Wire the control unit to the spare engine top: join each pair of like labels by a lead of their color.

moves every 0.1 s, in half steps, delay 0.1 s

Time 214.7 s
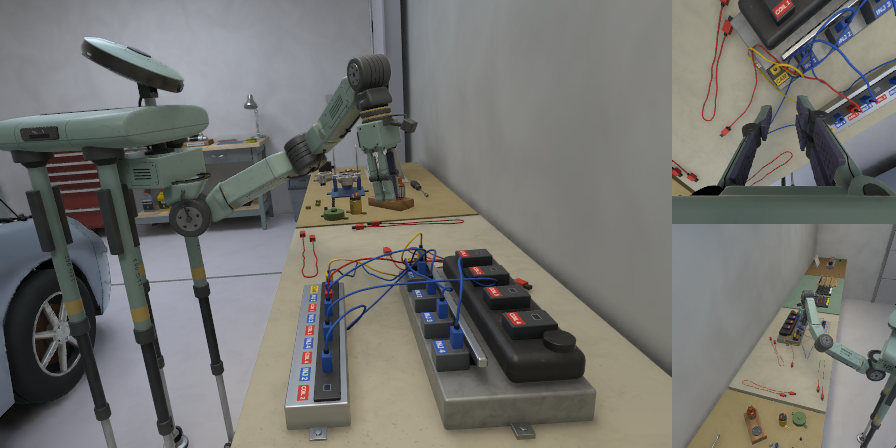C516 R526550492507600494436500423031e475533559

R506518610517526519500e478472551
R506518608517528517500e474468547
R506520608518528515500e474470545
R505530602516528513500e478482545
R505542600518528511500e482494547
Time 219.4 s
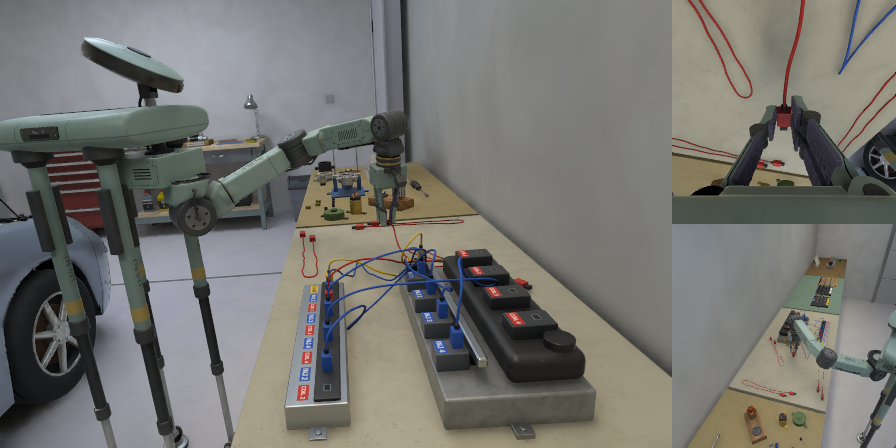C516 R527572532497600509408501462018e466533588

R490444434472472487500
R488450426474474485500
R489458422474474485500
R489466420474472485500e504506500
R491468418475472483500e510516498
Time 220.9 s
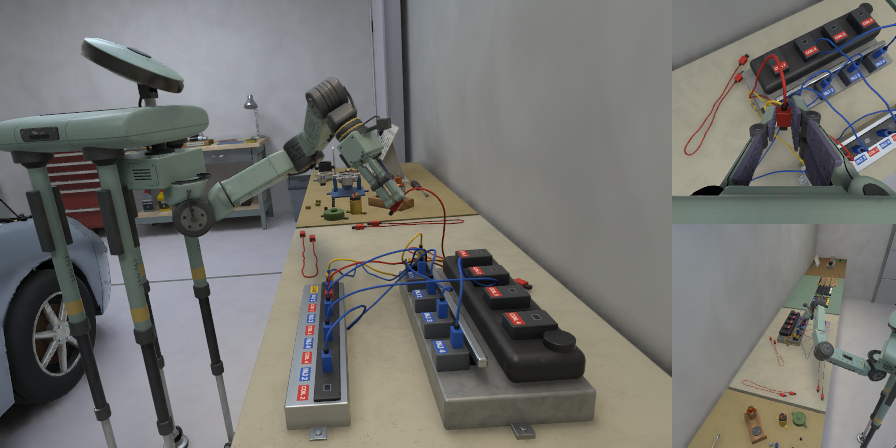C516 R531547470559576473458500409018e475536567

R577492459489472472500
R585496473491472470500
R591500481491472470500
R586514487493474470500
R584530491495472470500
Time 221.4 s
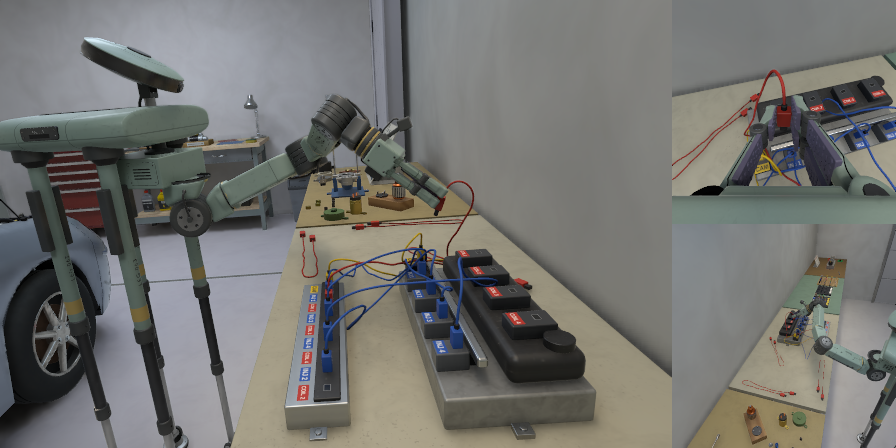C516 R552547462581557484482499402018e477537555

R568550492497474470500
R542562495499476472500
R520558499501480478500
R508542500500488486500
R502526502500494494500
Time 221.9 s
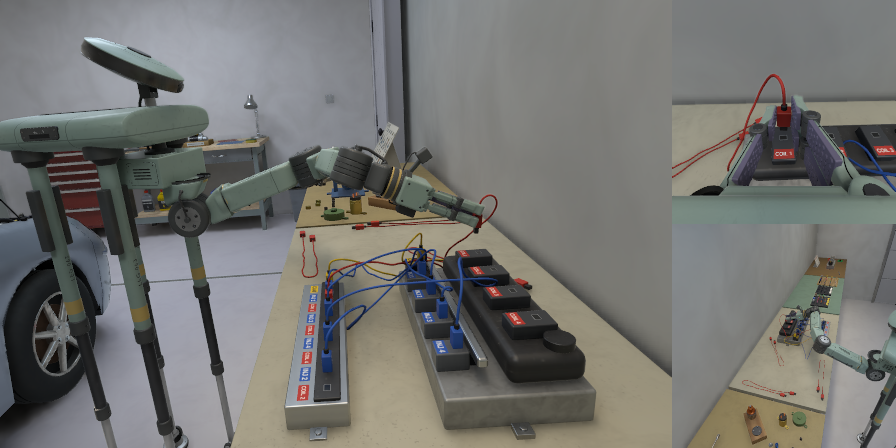C516 R562559460592539500500500400018e479544547

hold
hold
hold
hold
hold
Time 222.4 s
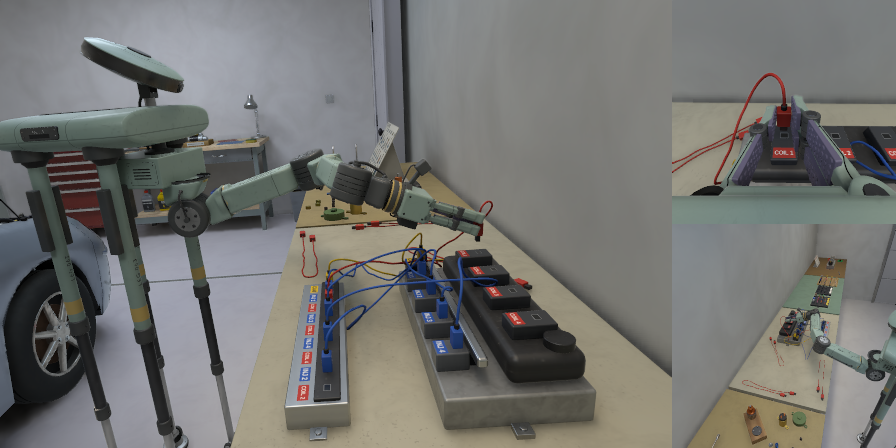C516 R562561461593537501501500400018e480545547

R502500502
hold
hold
hold
R500510498498500496500
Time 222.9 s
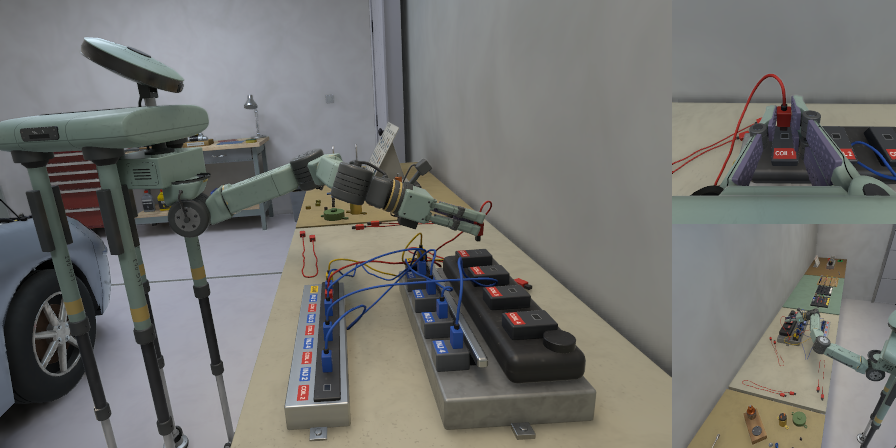C516 R562561461593537501501500400018e480545547

R500520496498500494500
R500526498
R500522500500500498500
R500516500
R500514500
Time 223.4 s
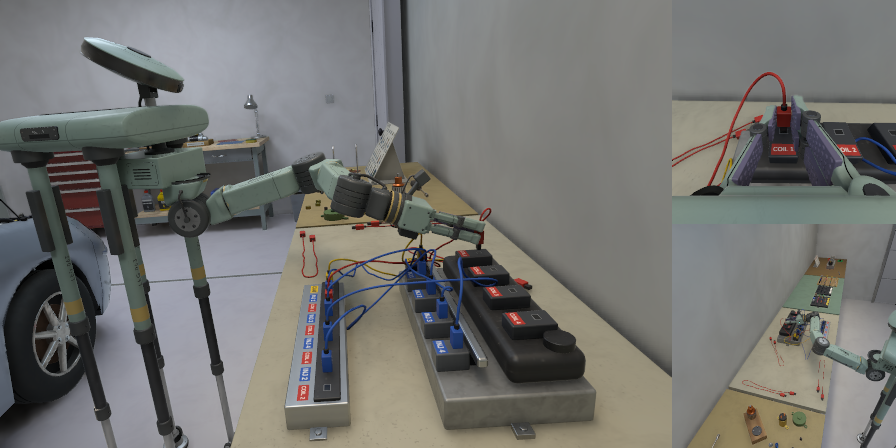C516 R562567460594534501501499400018e480547547

R502518500
R502522502500500502500
R506530502500500504500
R510542504502500506500
R514548504502498508500
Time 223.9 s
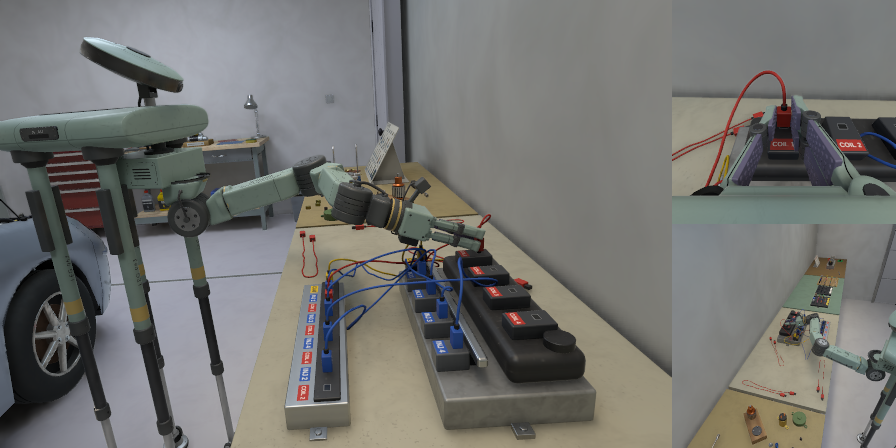C516 R562570460594534500501499400018e481550547

R516560507504498510500
R516552507504498510500
R516550507
R512536504502500508500
R506520502502500504500
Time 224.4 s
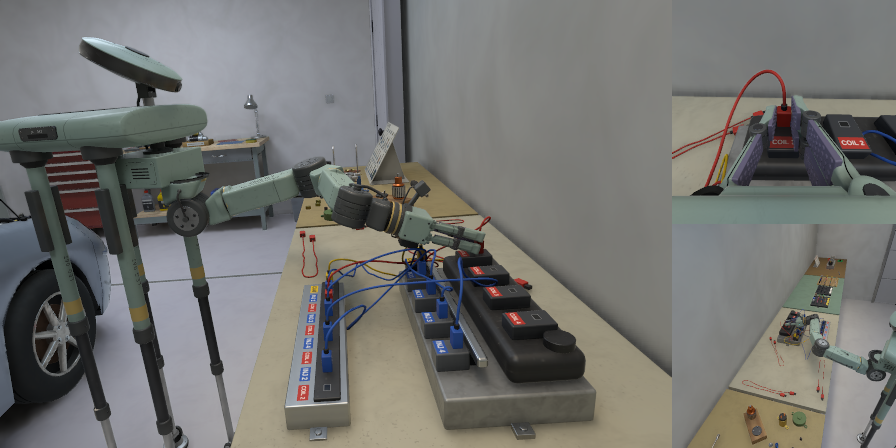C516 R562571461594534500501498400018e481551547

R502508500502500504500
R500498500500500502500
R500496500
hold
hold
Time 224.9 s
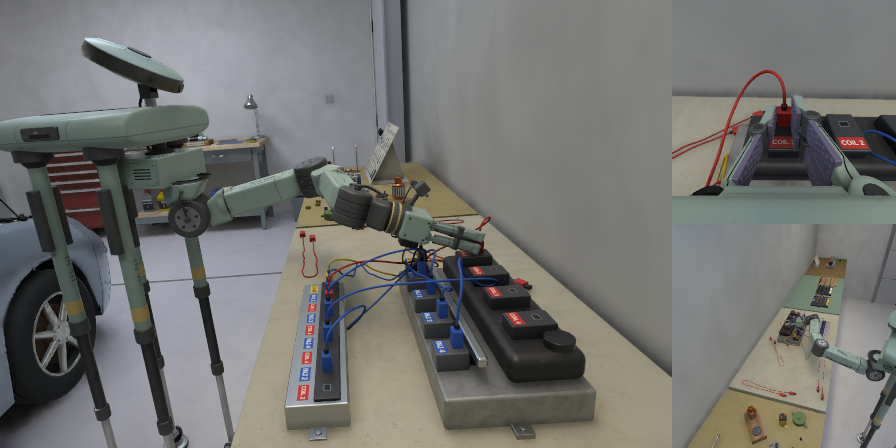C516 R562571461594534500501498400018e481550548

R500496500500500500513
hold
hold
hold
hold
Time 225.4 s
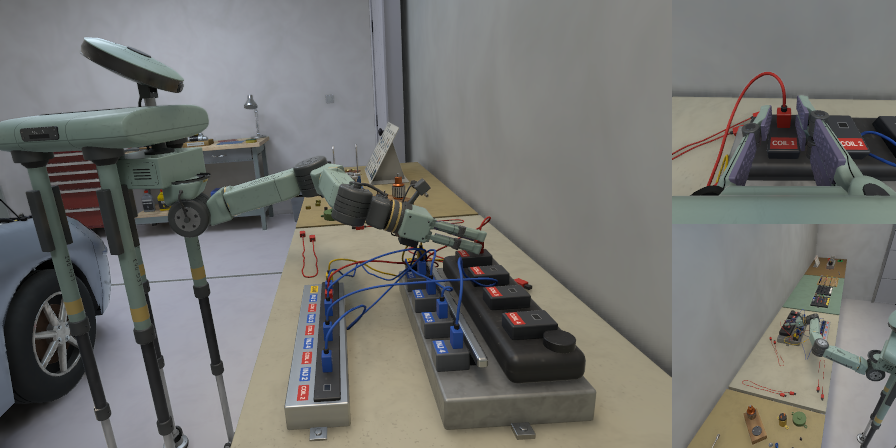C516 R562570460594534500501498400031e481550548

R500502500
R494500500
R482496499
R466480499500496504500
R450460498500492512500
R448436496499486520500
